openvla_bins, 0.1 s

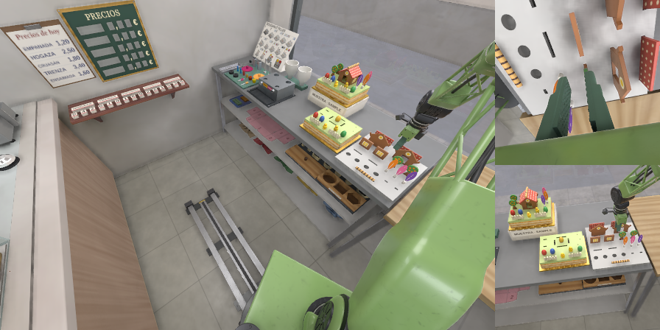R 728 -83 893, 1 63 78, 82 -45 35, 21. Camera 761, 0 -62 -79

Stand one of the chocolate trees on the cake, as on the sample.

135 136 128 129 128 129 51
